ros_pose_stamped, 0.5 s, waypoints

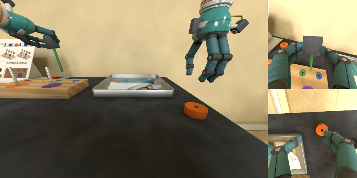R 457 -188 111, 1 1 -100, -100 0 -1, 61, tips 0 -39 146, 12 39 147, -12 39 147. L 637 377 220, 96 1 -28, 6 -98 18, 44, tips 0 31 146, 12 -30 147, -12 -31 147. Base. Head 0 20. Camera 192 0 157, 94 0 -34, 0 -100 0
right_pose: {position: {x: 0.4569, y: -0.1880, z: 0.1107}, orientation: {x: -0.706, y: 0.708, z: 0.000, w: 0.007}}
right_gripper: {position: 0.0606}
right_thumb: {thumb_x: 0.0000, thumb_y: -0.0390, thumb_z: 0.1456}
right_index: {index_x: 0.0115, index_y: 0.0387, index_z: 0.1469}
right_middle: {middle_x: -0.0115, middle_y: 0.0387, middle_z: 0.1466}
left_pose: {position: {x: 0.6374, y: 0.3766, z: 0.2197}, orientation: {x: 0.796, y: 0.079, z: 0.598, w: 0.054}}
left_gripper: {position: 0.0444}
left_thumb: {thumb_x: 0.0000, thumb_y: 0.0311, thumb_z: 0.1456}
left_index: {index_x: 0.0115, index_y: -0.0304, index_z: 0.1467}
left_middle: {middle_x: -0.0115, middle_y: -0.0306, middle_z: 0.1469}
base: {forward: 0.0000, left: 0.0000, turn_left: 0.000}
head: {pan: 0.001, tilt: 0.350}

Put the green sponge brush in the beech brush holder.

right_pose: {position: {x: 0.4568, y: -0.1879, z: 0.1105}, orientation: {x: -0.706, y: 0.708, z: -0.001, w: 0.006}}
right_thumb: {thumb_x: 0.0000, thumb_y: -0.0393, thumb_z: 0.1456}
right_index: {index_x: 0.0115, index_y: 0.0391, index_z: 0.1467}
right_middle: {middle_x: -0.0115, middle_y: 0.0389, middle_z: 0.1469}
left_pose: {position: {x: 0.6305, y: 0.3808, z: 0.2121}, orientation: {x: 0.780, y: 0.041, z: 0.624, w: 0.033}}
left_gripper: {position: 0.0297}
left_thumb: {thumb_x: 0.0000, thumb_y: 0.0140, thumb_z: 0.1410}
left_index: {index_x: 0.0115, index_y: -0.0158, index_z: 0.1429}
left_middle: {middle_x: -0.0115, middle_y: -0.0159, middle_z: 0.1439}
